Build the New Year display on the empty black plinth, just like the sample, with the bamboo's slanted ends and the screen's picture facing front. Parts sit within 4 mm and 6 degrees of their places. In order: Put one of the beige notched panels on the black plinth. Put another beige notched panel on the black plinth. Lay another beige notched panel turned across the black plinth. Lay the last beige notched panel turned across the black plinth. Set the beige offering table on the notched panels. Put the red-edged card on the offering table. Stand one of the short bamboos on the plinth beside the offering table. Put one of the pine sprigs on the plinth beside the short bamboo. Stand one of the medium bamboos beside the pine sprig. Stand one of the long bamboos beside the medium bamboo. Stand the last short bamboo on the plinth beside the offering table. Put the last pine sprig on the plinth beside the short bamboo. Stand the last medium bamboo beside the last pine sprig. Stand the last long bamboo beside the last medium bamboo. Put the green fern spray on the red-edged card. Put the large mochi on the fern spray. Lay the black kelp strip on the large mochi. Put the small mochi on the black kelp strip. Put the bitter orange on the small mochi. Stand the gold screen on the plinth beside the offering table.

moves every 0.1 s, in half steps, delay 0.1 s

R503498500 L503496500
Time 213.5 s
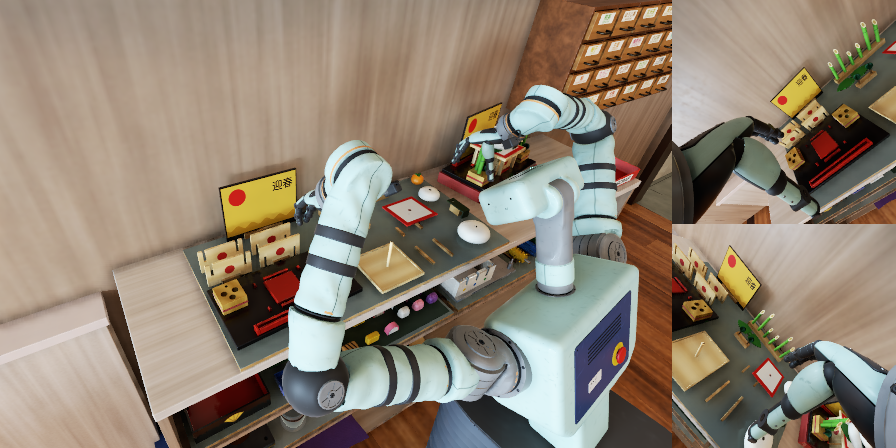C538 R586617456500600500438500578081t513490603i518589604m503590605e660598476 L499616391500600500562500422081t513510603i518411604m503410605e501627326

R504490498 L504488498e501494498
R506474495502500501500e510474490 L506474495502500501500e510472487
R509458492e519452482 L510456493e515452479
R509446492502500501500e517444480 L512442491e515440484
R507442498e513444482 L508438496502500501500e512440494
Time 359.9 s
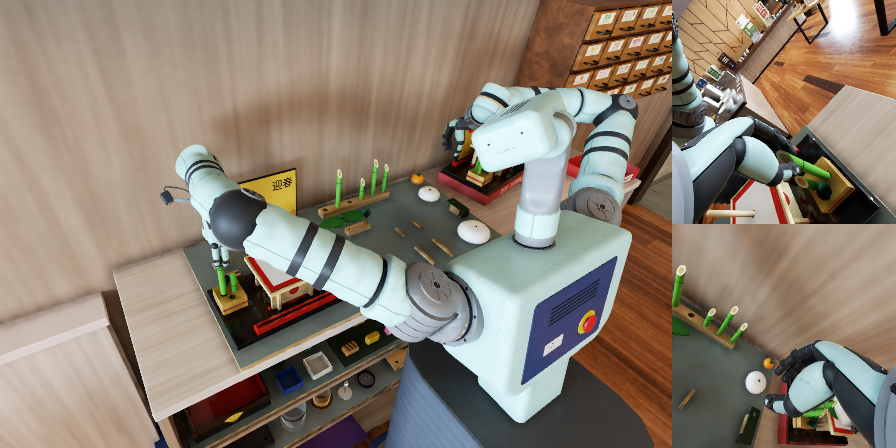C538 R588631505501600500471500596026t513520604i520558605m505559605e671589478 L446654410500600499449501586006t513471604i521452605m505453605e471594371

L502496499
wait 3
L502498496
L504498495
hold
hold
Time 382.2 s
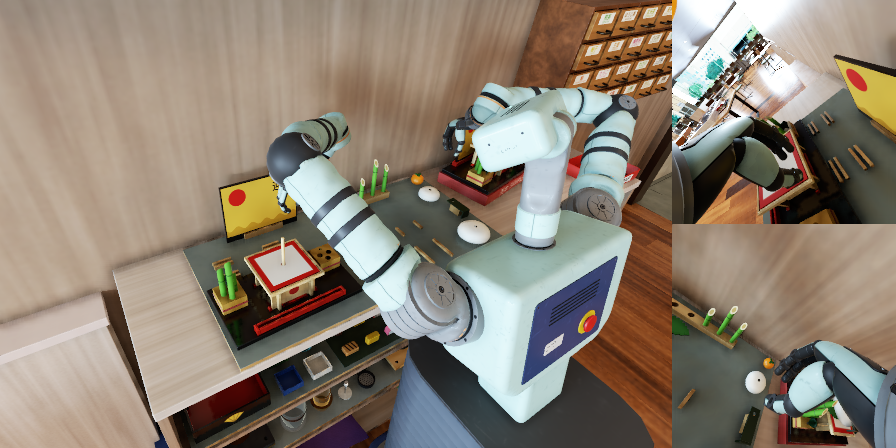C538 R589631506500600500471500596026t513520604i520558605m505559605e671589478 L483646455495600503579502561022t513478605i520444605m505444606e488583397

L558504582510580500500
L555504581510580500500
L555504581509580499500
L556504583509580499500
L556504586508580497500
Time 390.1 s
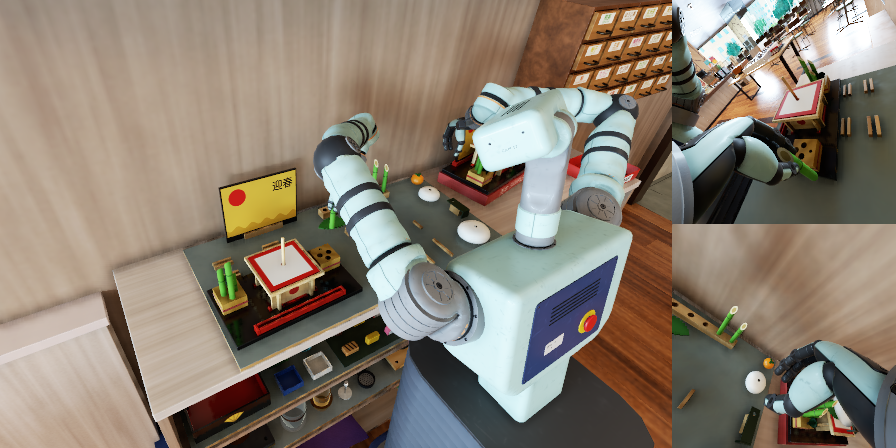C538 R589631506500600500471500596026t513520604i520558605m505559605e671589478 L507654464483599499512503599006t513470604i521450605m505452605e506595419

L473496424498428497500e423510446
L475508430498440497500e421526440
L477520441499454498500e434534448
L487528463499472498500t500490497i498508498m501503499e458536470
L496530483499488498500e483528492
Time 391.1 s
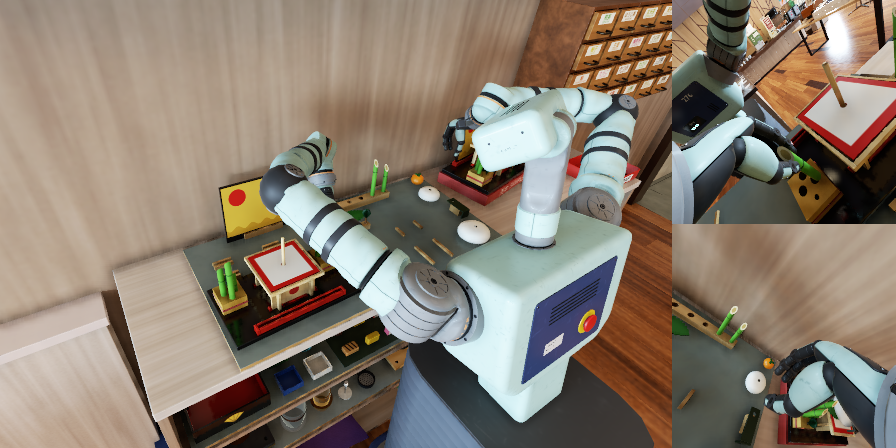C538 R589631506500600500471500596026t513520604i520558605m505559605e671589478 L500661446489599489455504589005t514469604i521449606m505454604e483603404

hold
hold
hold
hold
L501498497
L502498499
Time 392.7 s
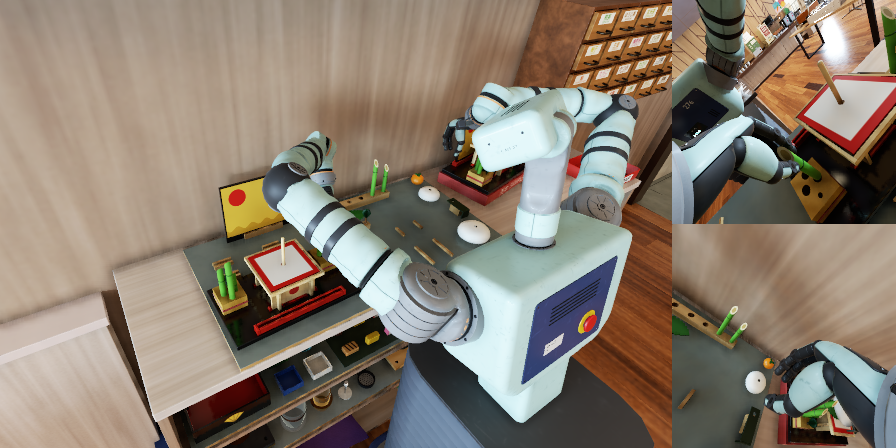C538 R589631506500600500471500596026t513520604i520558605m505559605e671589478 L500661447493599489459507591005t514469604i521449606m505453605e484602405

hold
hold
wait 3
L502498499
L504498499
hold
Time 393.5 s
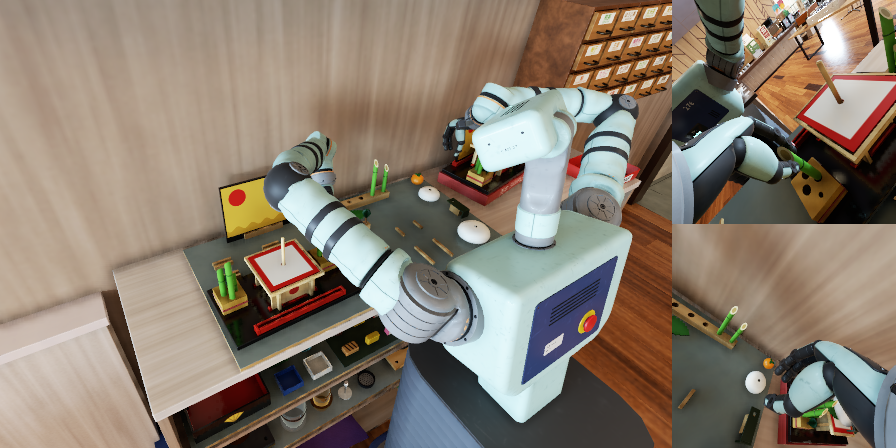C538 R589631506500600500471500596026t513520604i520558605m505559605e671589478 L500661447493599488460508591005t514469604i521449606m505453605e485602405

hold
L501500497
L501502497
L501504497
L499506496502498499500
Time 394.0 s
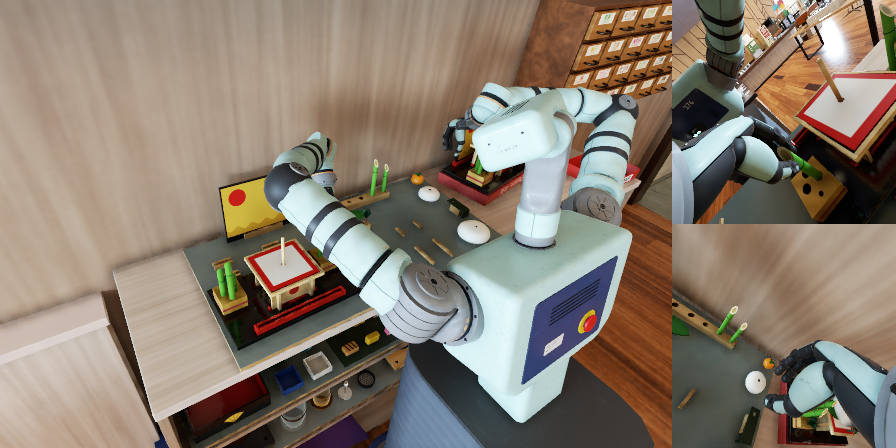C538 R589631506500600500471500596026t513520604i520558605m505559605e671589478 L500662447493599488460508591005t514469604i521449606m505453605e485603406

L498508497
L498508497502498499500
L501508497501496497500t499491497i497510497m500502499
L499506496501496497500
L499506496502498499500
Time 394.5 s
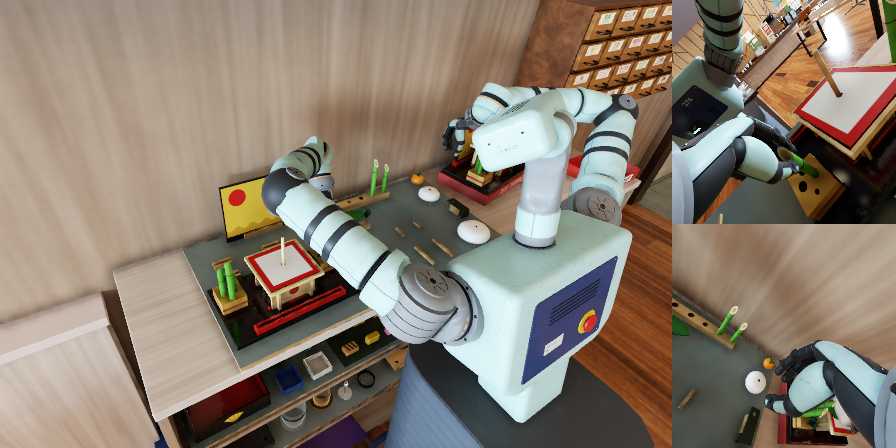C538 R589631506500600500471500596026t513520604i520558605m505559605e671589478 L500665447495599489457508590005t513469604i521450606m505453605e484605405

L499508496502498499500
L501508497502496499500
L501508497502496499500
L501508497502498499500
L501508497
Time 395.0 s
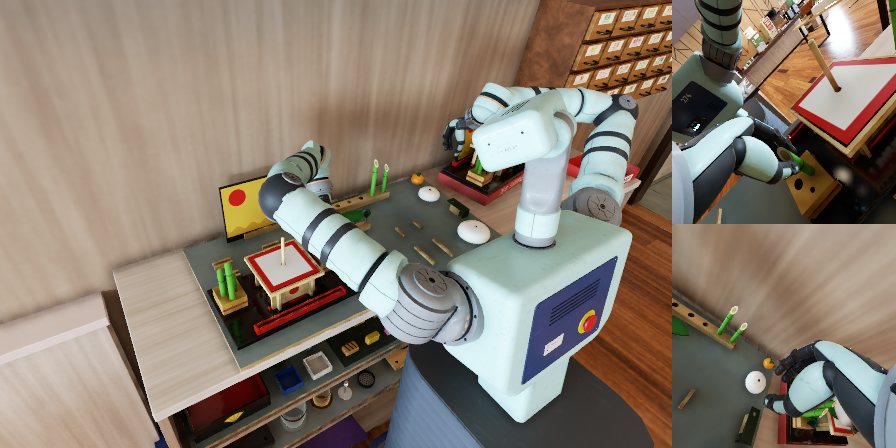C538 R589631506500600500471500596026t513520604i520558605m505559605e671589478 L500668447497599490455508589005t513469604i521450606m505453605e482607404

L499508496
L501508497
L501506497
hold
hold
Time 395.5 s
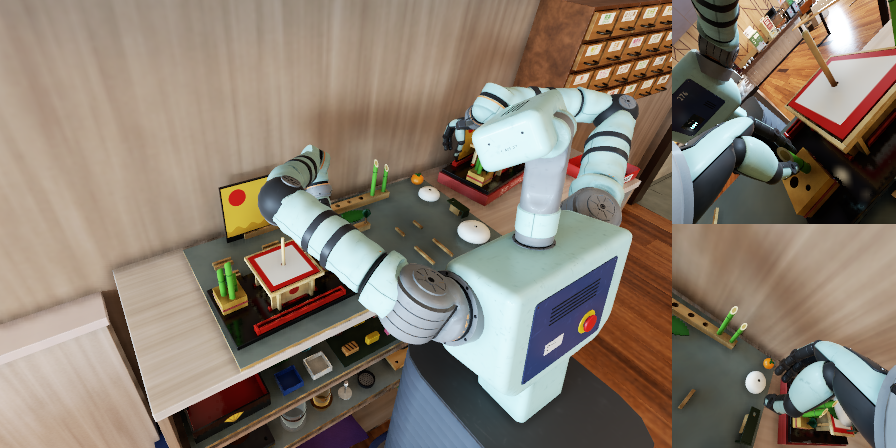C538 R589631506500600500471500596026t513520604i520558605m505559605e671589478 L500670447497599490455508589005t513469604i521450606m505453605e482609405

hold
L501498497500494500500
L501498497500490500500t500493497i498507497m500501499
Lt500498499i499502499m500501500
L501498497500498500500t500501500i500499500m500499500
L501498497t500501500i500498500
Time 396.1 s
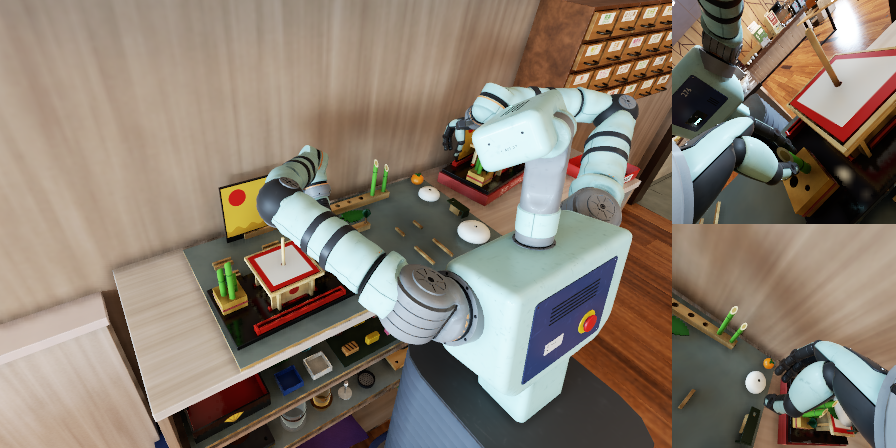C538 R589631506500600500471500596026t513520604i520558605m505559605e671589478 L500670447497599490451508587006t512470604i521450606m505453604e481610404

Lt500502500i500498500m500497500
Lt500502500i500498500m500497500
Lt500506500i500495500m500493500
Lt500506500i499495500m500493500
Li499497500
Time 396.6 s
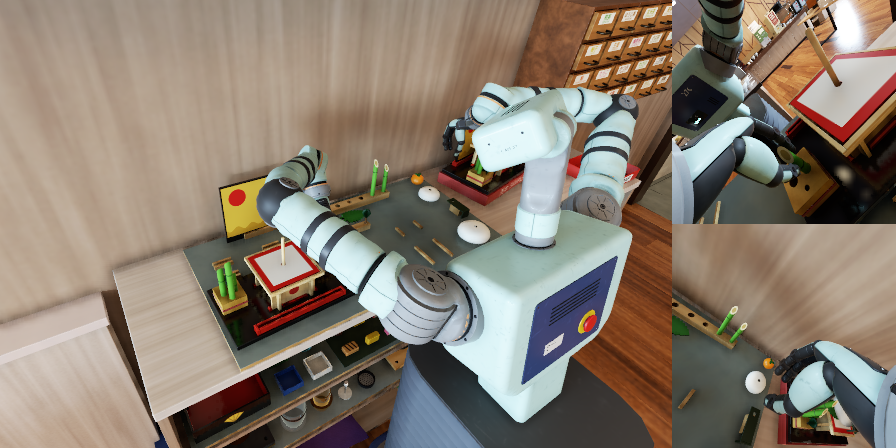C538 R589631506500600500471500596026t513520604i520558605m505559605e671589478 L500670447497599490451508587013t512473604i521446606m505449605e481610404

hold
hold
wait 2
Lt501495500i500507499m500504500
hold
Li500506500
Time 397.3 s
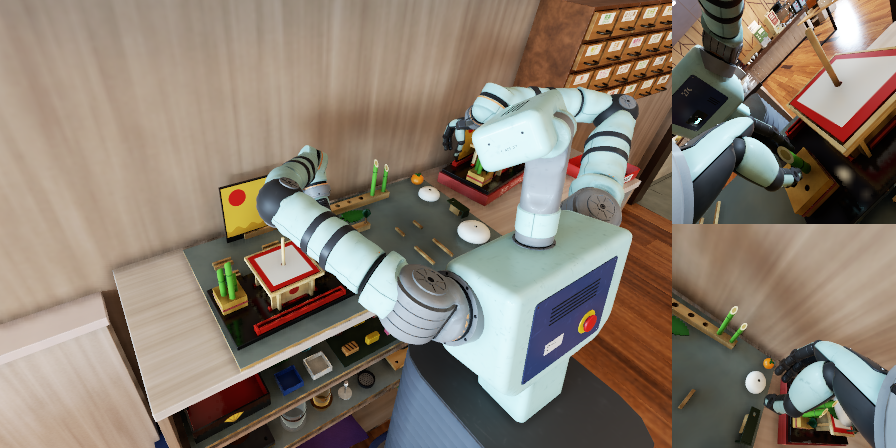C538 R589631506500600500471500596026t513520604i520558605m505559605e671589478 L500670447497599490451508587018t512476604i520446605m505445605e481610404

Lt500496500i500505500m500504500
Lt500496500i500505500m500504500
Lt500496500i500501500
Lt500501500m500504501
Lm500504500
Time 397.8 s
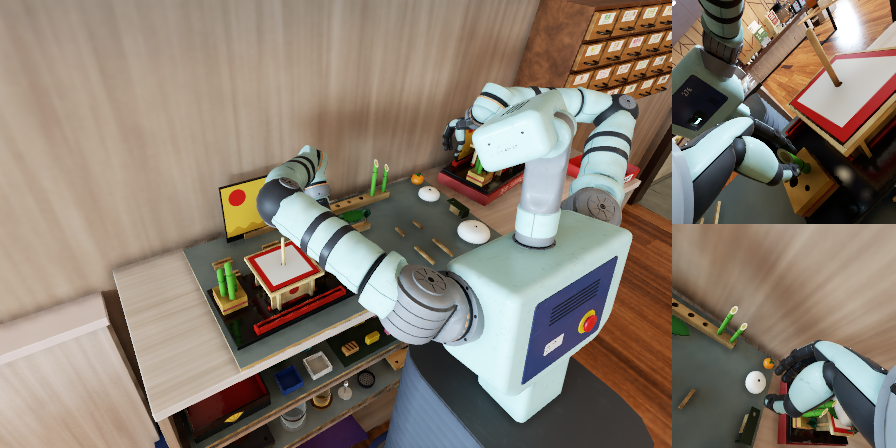C538 R589631506500600500471500596026t513520604i520558605m505559605e671589478 L500670447497599490451508587009t513472605i521450606m505451605e481610404

Lm500504500
Lt500497499i499503499m500501499
Lt501494499i499504499m500501499
hold
L501498497500496500500m500502499
L501498497500490500500t500496499
L501498497502488499500t500498499i500502499m500501499
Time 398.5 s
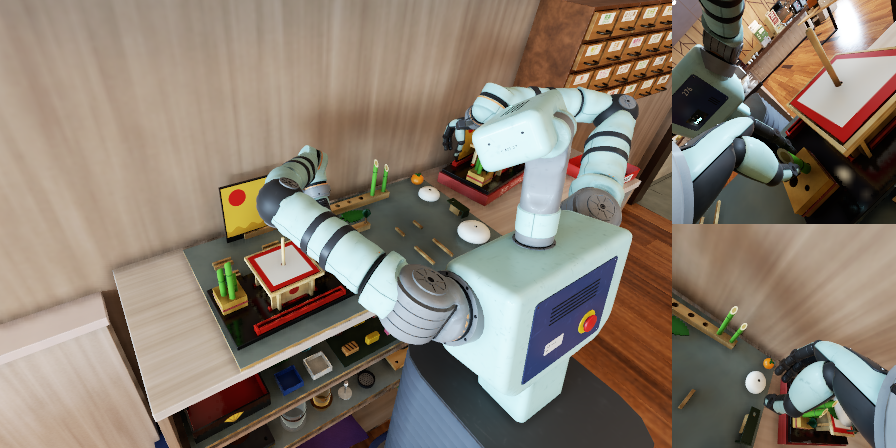C538 R589631506500600500471500596026t513520604i520558605m505559605e671589478 L500670447497599490450508586007t513471605i520450606m505453605e481610404

Lt500501500i500500499m500499500
Li500499500
Lt500502500i500498500m500498500
Lt500502500i500497500m500497500
Lt500503500i500497500m500496500
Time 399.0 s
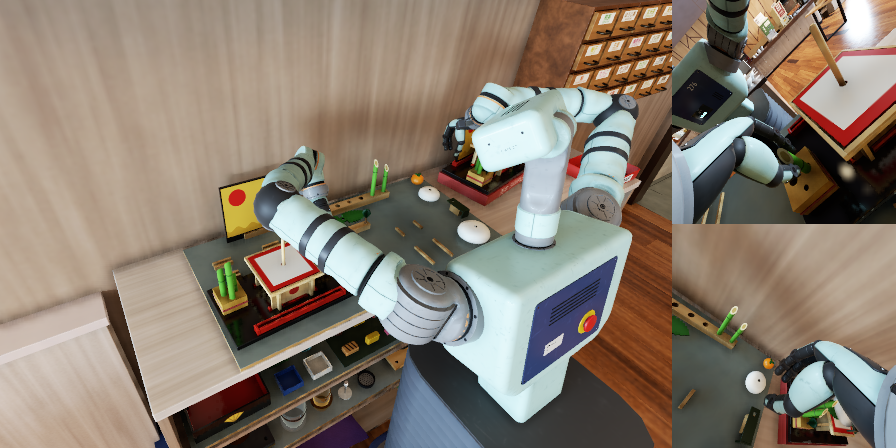C538 R589631506500600500471500596026t513520604i520558605m505559605e671589478 L500670447499599490445508583010t512473605i521449606m505452605e480611403

Lt500505500i499494500m500492500
Li499496500
hold
L501496497
hold
hold
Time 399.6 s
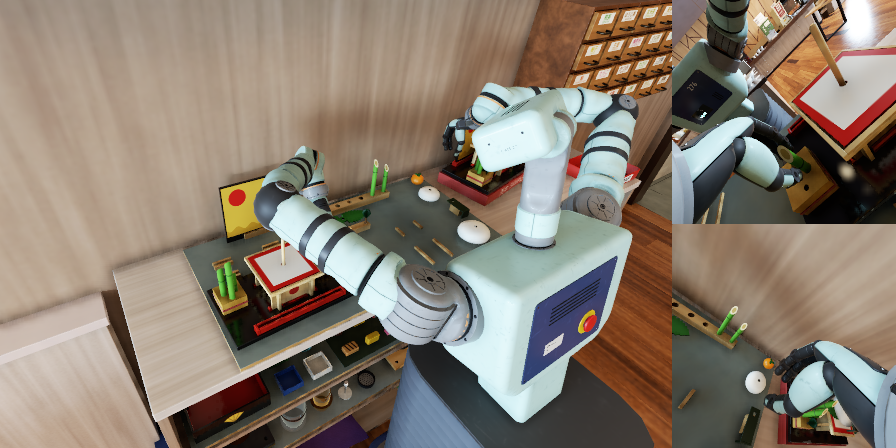C538 R589631506500600500471500596026t513520604i520558605m505559605e671589478 L500670447499599490445508583022t512478605i520443605m505444605e480611403

L501498497t501496500i500503500m500502501
Lt501494500i500505500m500504501
Li500505500
Lt500495500i500506500m500506500
Lt500495500i500506500m500506500
Li500504500m500506500
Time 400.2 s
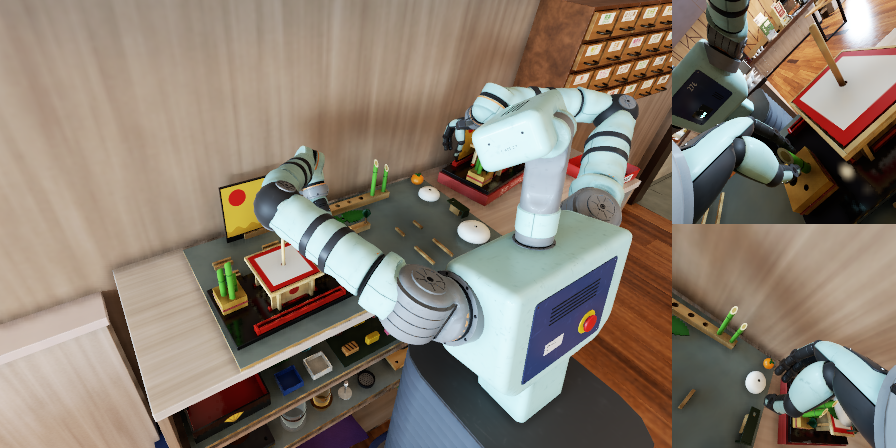C538 R589631506500600500471500596026t513520604i520558605m505559605e671589478 L500670447499599490445508583011t513472605i520449606m505449606e480611403

Lt500500499i500500499m500506499
Lt500501499m500506499
Lt500495499i499505499m500501499
Lt501493499i499506499
L501498497500498500500m500500499
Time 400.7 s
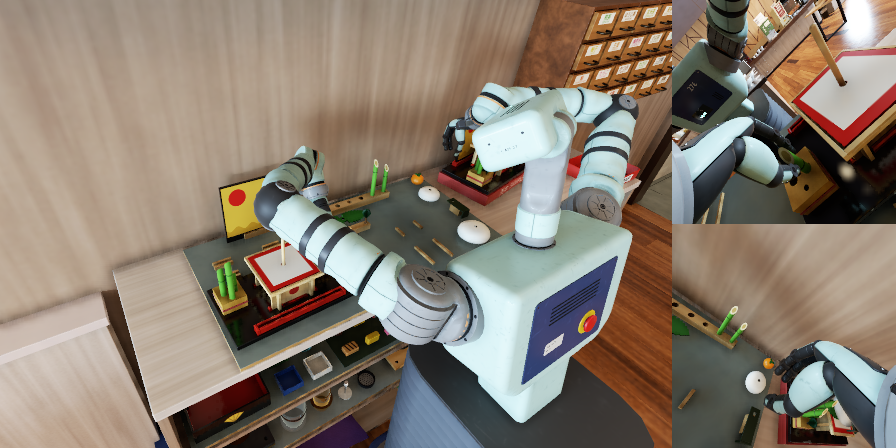C538 R589631506500600500471500596026t513520604i520558605m505559605e671589478 L500670447499599490445508583007t512472604i520450606m505455605e480611403

L501498497500492500500m500502499
L499498498500486500500t500496499i500504499m500501499
Lt500499500i500501500m500501500
Lt500501500i500499500m500499500
Lt501502500i499499500m500498501
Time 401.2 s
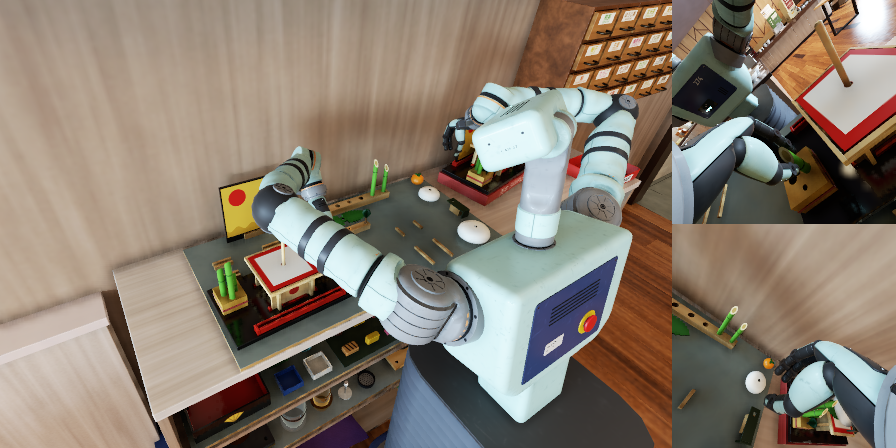C538 R589631506500600500471500596026t513520604i520558605m505559605e671589478 L499670447499599490440508580007t512471605i521449606m505455605e479612402

Lt501503500i499498500m500497501
Lt500503500i499498500m500496500
Lt500506500i500495499m500492500
Li500495499m500492500
L502496496i500496499m500493500
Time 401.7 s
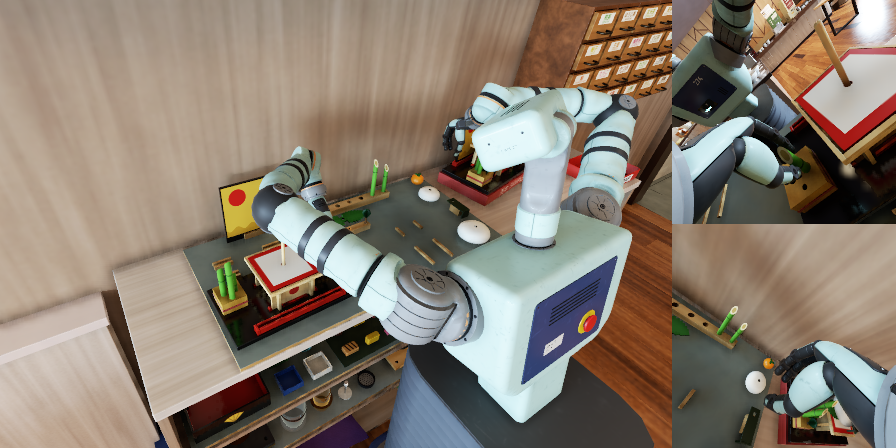C538 R589631506500600500471500596026t513520604i520558605m505559605e671589478 L499670447499599490440508580017t512476605i520445606m505448605e479612402

Li500499500
hold
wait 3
Lt500493500i500506500m500505500
hold
Li500506500
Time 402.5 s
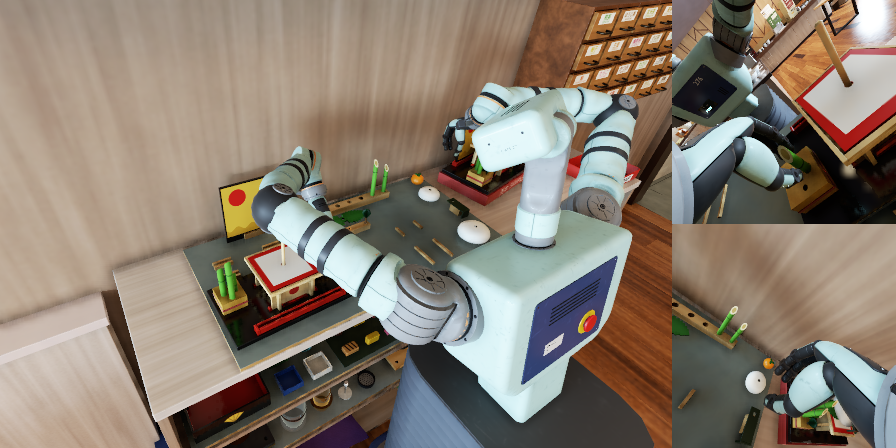C538 R589631506500600500471500596026t513520604i520558605m505559605e671589478 L500670447499599490440508580021t512478605i520444606m505444605e479612402

Lt500494500i500507500m500505500
Lt500494499i500506499m500505500
Lt500499499i500501499
Lm500505500
Lm500505500
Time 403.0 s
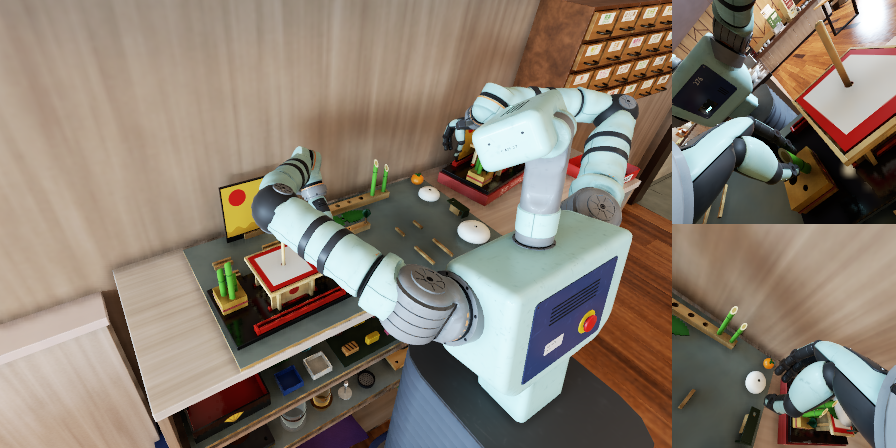C538 R589631506500600500471500596026t513520604i520558605m505559605e671589478 L500670447499599490440508580008t512471605i521450606m505452605e479612402

Lt501497500i499503500m500500499
Lt501494499i499504499m500500499
L501498497500494500500m500499499
L499498498500488500500
L498498497500484500500m500501500
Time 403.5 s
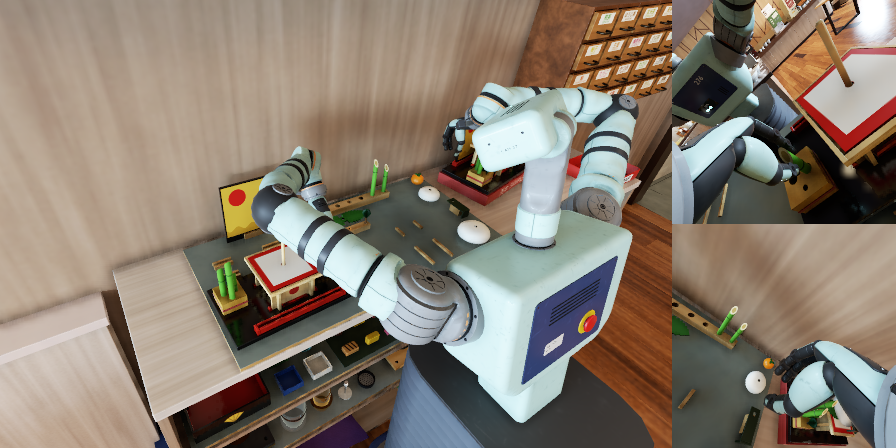C538 R589631506500600500471500596026t513520604i520558605m505559605e671589478 L500670447499599490439508578007t512471605i520450606m505453605e479612402

L499498496500482500500
L501498497500486500500t501498500i500502500m500501500
Lt500501500i500500501m500499500
Li500499500
Lt500502500i500498500m500498500
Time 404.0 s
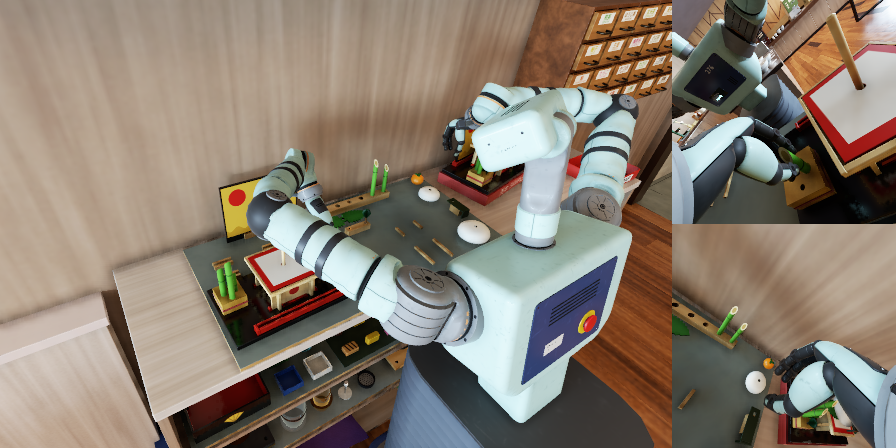C538 R589631506500600500471500596026t513520604i520558605m505559605e671589478 L499670447501599489429508570008t512471605i521449606m505453605e477614400

Lt500502500i500498499m500497500
Lt500503500i500497500m500496500
Lt501506500i500495500m500493500
Lt501505500m500494500
Li499498499
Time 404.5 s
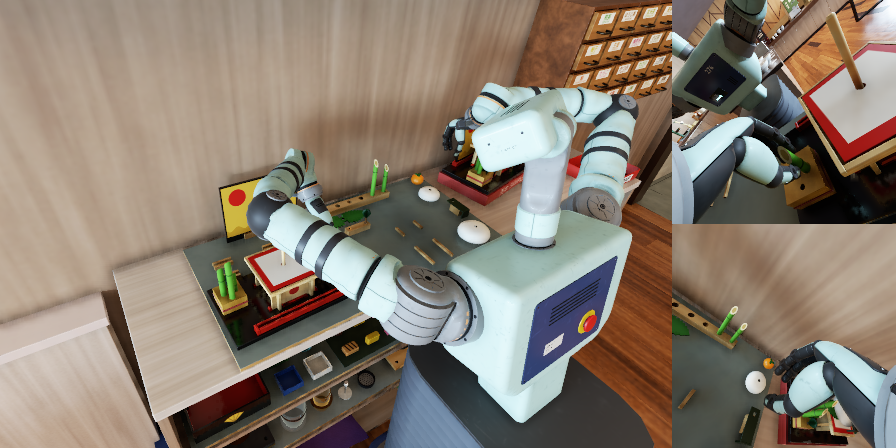C538 R589631506500600500471500596026t513520604i520558605m505559605e671589478 L499670447501599489429508570016t512475605i521445606m505448605e477614400

Lm500498500
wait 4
Lt500494500i500504500m500505500
hold
Lt500494500
Lt500494500i500504500m500505500
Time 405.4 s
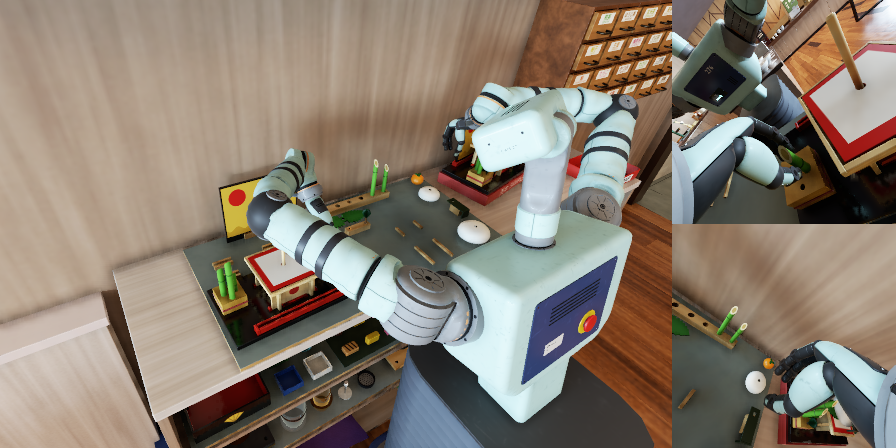C538 R589631506500600500471500596026t513520604i520558605m505559605e671589478 L499670447501599489429508570016t512475605i520446605m505447605e477614400

Lt500495500i500504500m500505500
Lt500494500i500504500m500505500
Lt500500499i500499500m500505500
Lt500498499i500501500m500501500
Lt501493498i499504499m500501499
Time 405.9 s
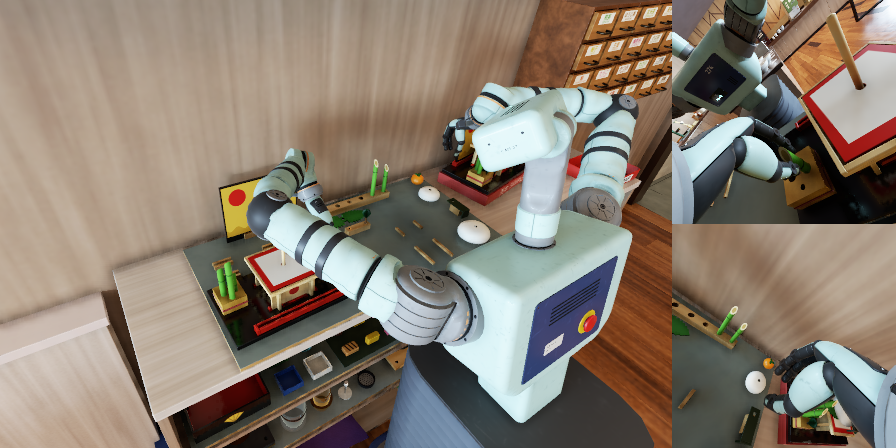C538 R589631506500600500471500596026t513520604i520558605m505559605e671589478 L499670447501599489429508570008t512471605i520448606m505453606e477614400

hold
L501496497500494500500
L501496497500488500500
L499498496500482500500i500504499
L499498496500480500500
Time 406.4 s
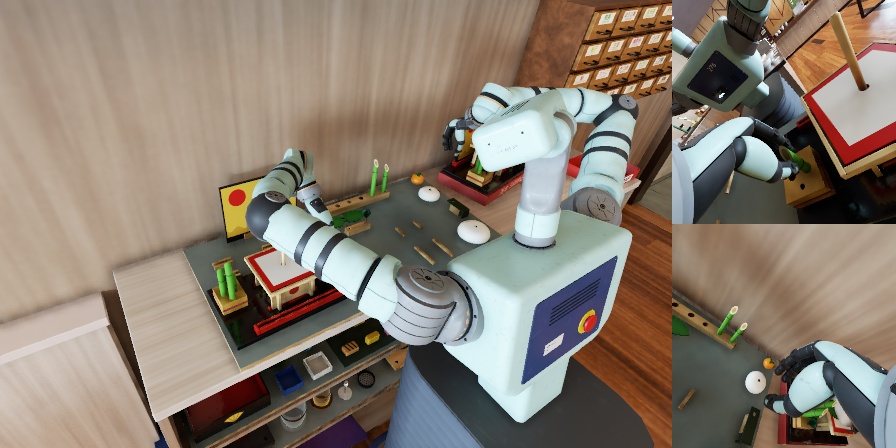C538 R589631506500600500471500596026t513520604i520558605m505559605e671589478 L499670447501599489426508567006t512469605i520448606m505453605e477615399

L501496497500486500500t500497499i500502499
Lt500501500i499500500
Li499499500m500499500
Lt500502500i499498500m500498500
Lt500502500i500498500m500497500
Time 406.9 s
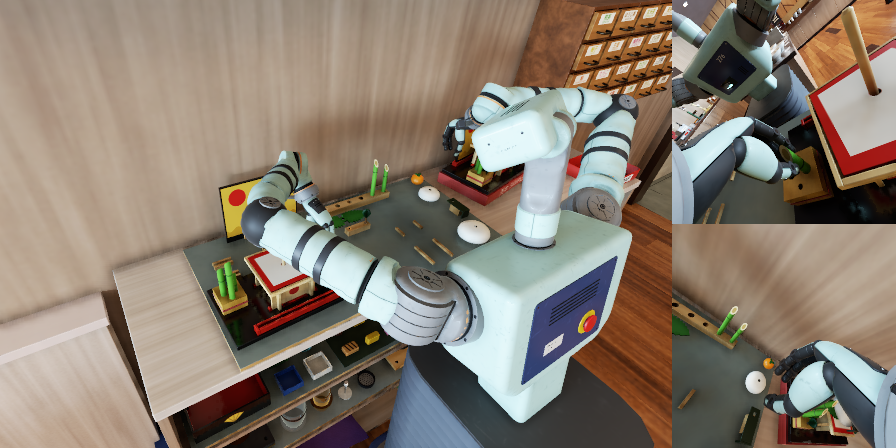C538 R589631506500600500471500596026t513520604i520558605m505559605e671589478 L499670447502599489420508559008t512470605i520447606m505453605e475616397

Lt500503500i500497500m500496500
Lt501508500i500494500m500492501
Li500497499m500493500
Lt501505499i500500499m500495500
hold
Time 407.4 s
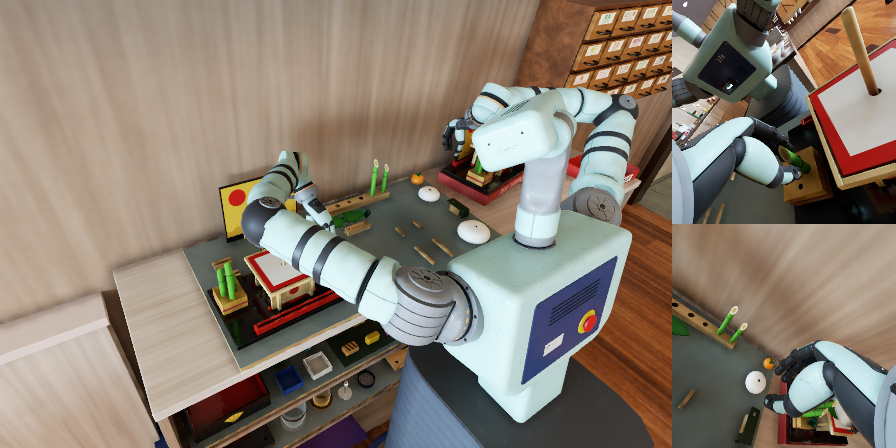C538 R589631506500600500471500596026t513520604i520558605m505559605e671589478 L499670447502599489420508559021t512477605i520442606m505446605e475616397

hold
hold
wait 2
L503498493
L503498491t500498500i500502500m500502500
Lt500496500i500504500m500505500
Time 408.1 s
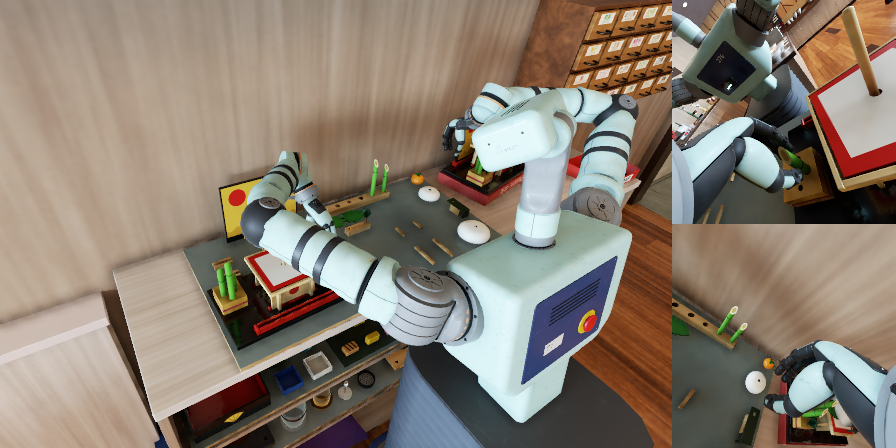C538 R589631506500600500471500596026t513520604i520558605m505559605e671589478 L499670446502599489420508559023t513478604i520443605m505444605e475616396

hold
Lt500496500i500504500m500505500
Li500504500m500505500
Lt500497500i500504500m500505500
Lt500497500i500504500m500505500
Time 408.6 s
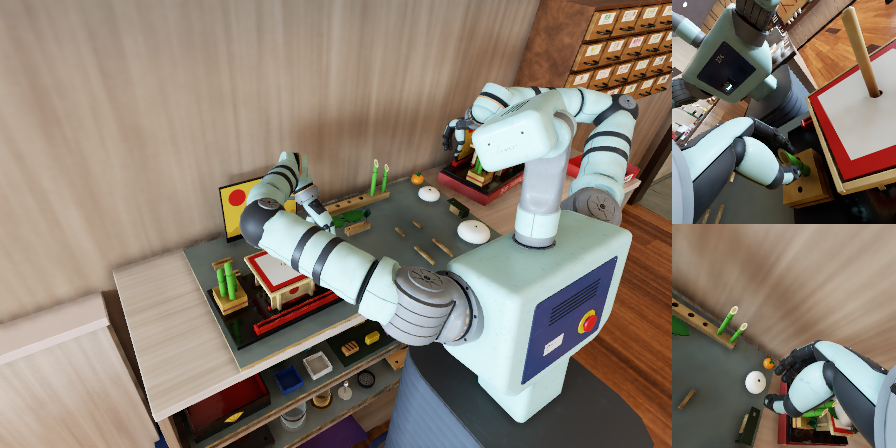C538 R589631506500600500471500596026t513520604i520558605m505559605e671589478 L499670446502599489420508559011t513474604i520449605m505451605e475616396

Lt500499500i500505500m500505500
Lt500502500i500505500m500500499
Lt500497499i500501499m500502499
L501498497503498501500t500495499
L501498497503492501500t500493499
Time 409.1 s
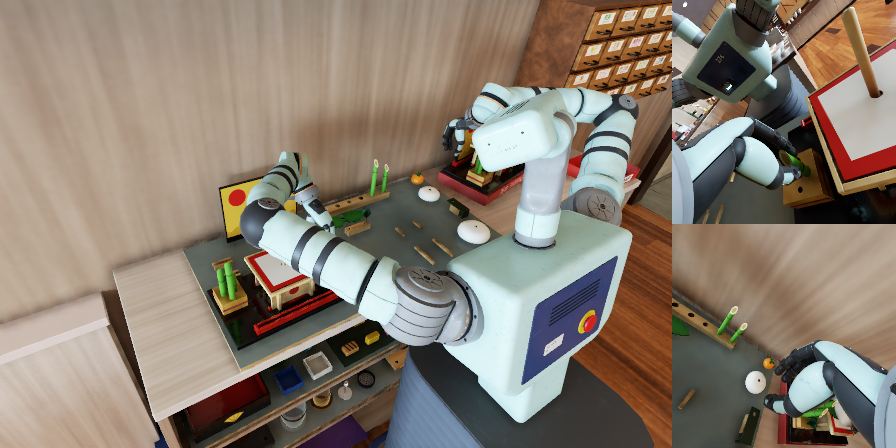C538 R589631506500600500471500596026t513520604i520558605m505559605e671589478 L499670446502599490420508559009t513475604i520453605m505453605e475616396

L501498497500486500500
L501496497499484498500i499502500
L501496497500484500500t500497499i499502500
L501498497500490500500t500499500i500501500m500501500
Lt500501500i500500499m500499500
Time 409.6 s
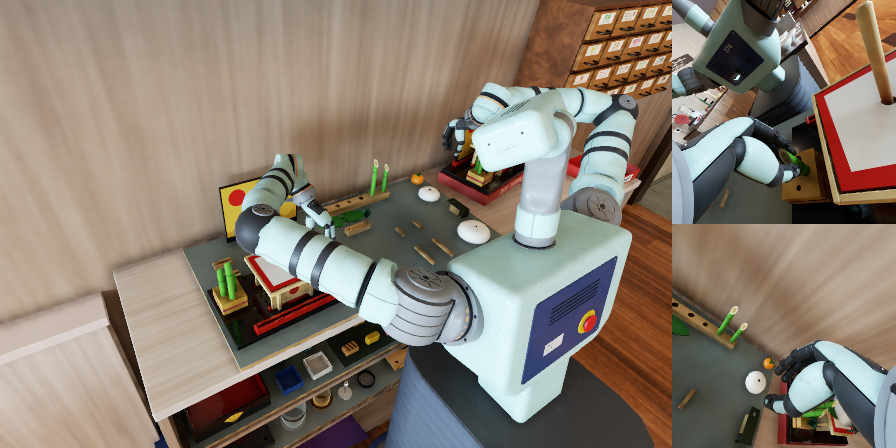C538 R589631506500600500471500596026t513520604i520558605m505559605e671589478 L499670446503599490413507549008t513473604i520451605m505453606e473618393

Lt500502500i500498500
Lt500502500i500497500m500498500
Lt500503500i500497500m500497500
Lt500505500i500495500m500493500
Lt500503500m500492500
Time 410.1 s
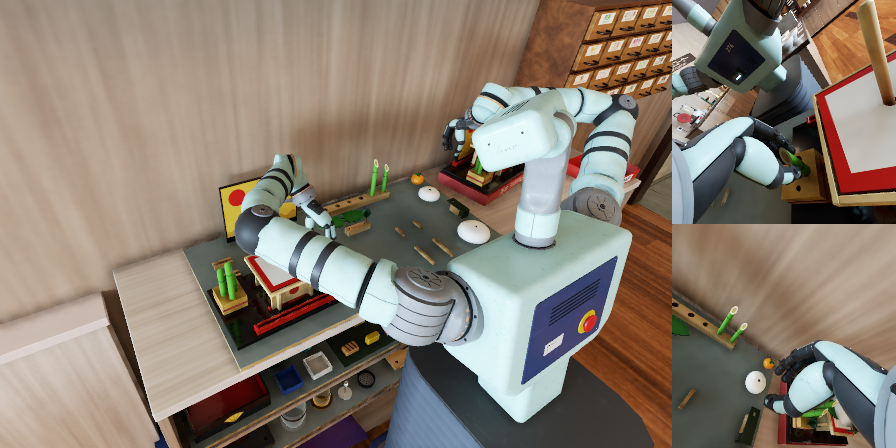C538 R589631506500600500471500596026t513520604i520558605m505559605e671589478 L499670446504599490413508548014t513476605i520448605m505450606e473618393

Li500496500
hold
hold
Lm500500499
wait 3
R493486500500498500500t500498500i500503500m500502500 L502476496
R481482501500494500500 L502454496501502502500
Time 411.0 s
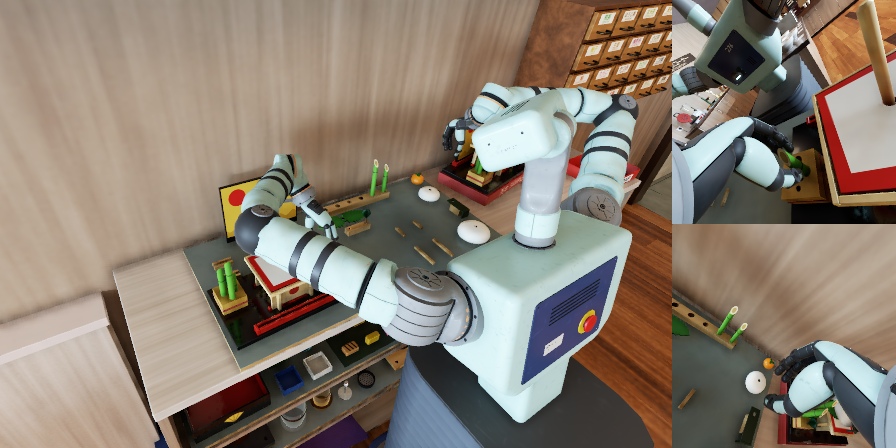C538 R589631506500600500471500596026t513520604i520558605m505559605e671589478 L499670446504599490413508548022t513478605i520443605m505443605e473618393

R463506503500486500500t500498500m500502500 L499436496501516502500
R448536506500478500500 L494426494500534500500
R437562511501464502500 L490434492500554500500
R433580512501454502500 L486446490503568501500
R439590510501452502500 L484456487503574501500
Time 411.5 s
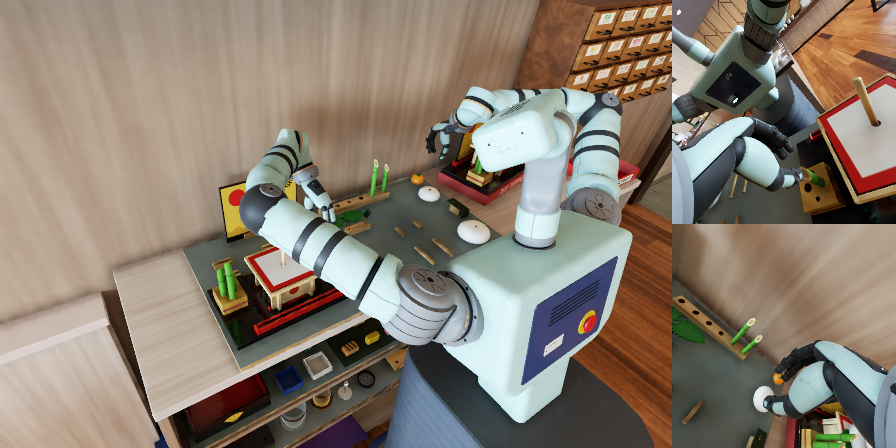C538 R577638508501600500454501589031t513518604i520561605m505561605e663591483 L498654445501600491428507569022t513478605i520443605m505443605e476605395

R450592508499454503500 L483462485500576500500
R466582504499464503500 L482466483500576500500e552422516
R479570502502474503500 L480468485503576501500
R491552497502486503500 L480470485503576501500
R498532497499494503500 L479474483500576500500
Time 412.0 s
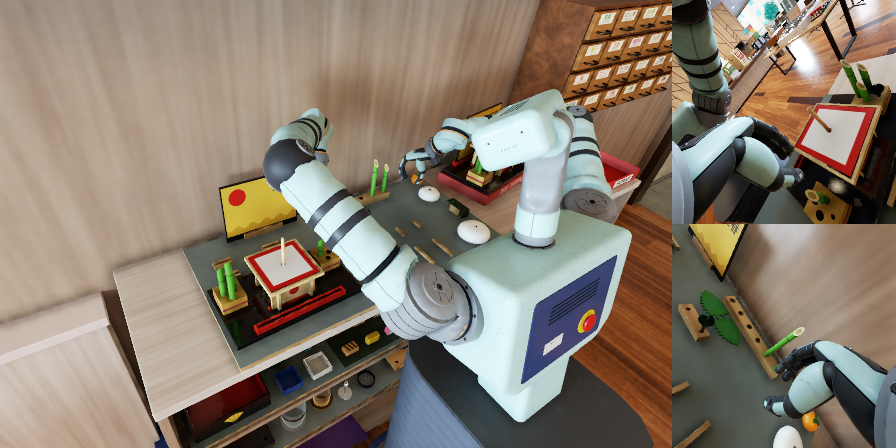C538 R565661511501600500425501566031t513518604i520561605m505561605e655602490 L492645442496600495490505599022t513478605i520443605m505443605e487585398

R499516498 L479476483500576500500
L477478484502576499500
R501498497 L477478484502576499500
R501498497 L477478484500574500500e486484451
L477478484499574498500e480492446
